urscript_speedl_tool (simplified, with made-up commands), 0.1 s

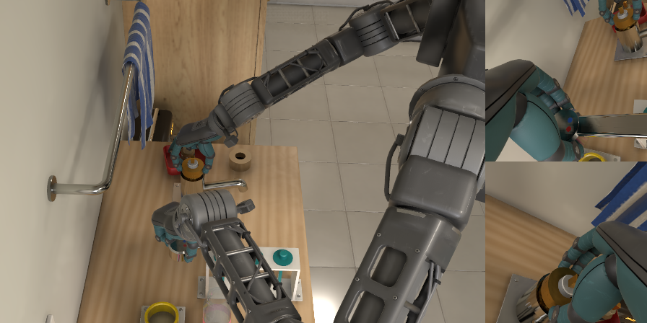R -58 1042 1091, 0 100 0, -97 0 25, 43, tips 14 19 124, 25 76 125, 7 77 125, -10 43 55. L -66 949 774, 0 100 0, 62 0 -78, 36, tips 15 -20 124, 23 -71 125, 6 -70 125, -10 -43 56. Base. Camera 1155, 4 68 73, 100 -5 0

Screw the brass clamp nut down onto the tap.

right: speedl(in_tool([-0.003, 0.003, 0.001, 0.02, 0.01, 1.87]), a=5)
right: rq_move(179)
right: set_thumb([0.000, 0.000, 0.000])
right: set_index([0.000, 0.000, 0.000])
right: set_middle([0.000, 0.000, 0.000])
right: set_ring([0.000, 0.000, 0.000])
left: speedl(in_tool([0.000, 0.000, 0.000, 0.00, 0.00, 0.00]), a=5)
left: rq_move(201)
left: set_thumb([0.000, 0.000, 0.000])
left: set_index([0.000, 0.000, 0.000])
left: set_middle([0.000, 0.000, 0.000])
left: set_ring([0.000, 0.000, 0.000])
set_base([0.000, 0.000, 0.00])
